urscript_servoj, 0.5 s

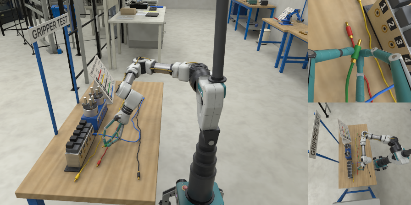R joints 92 35 -93 114 -125 66 -36, 575 34 83, 54 27 -80, 53 -85 6, 5, tips 0 -19 197, 4 2 200, -2 3 199. Torso joints 300. Base. Camera 386 1064 917, -6 -87 -49, -100 6 1
servoj([1.6085, 0.6031, -1.6202, 1.9937, -2.1836, 1.1560, -0.6219])
rq_move(248)
set_thumb([0.000, -0.019, 0.197])
set_index([0.004, 0.002, 0.200])
set_middle([-0.002, 0.003, 0.199])
set_torso([0.300])
set_base([0.000, 0.000, 0.0000])

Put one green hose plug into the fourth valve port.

servoj([1.5922, 0.5272, -1.5923, 1.9999, -2.2860, 1.4648, -0.2114])
rq_move(183)
set_thumb([0.000, 0.009, 0.187])
set_index([-0.037, -0.021, 0.174])
set_middle([0.035, -0.020, 0.175])
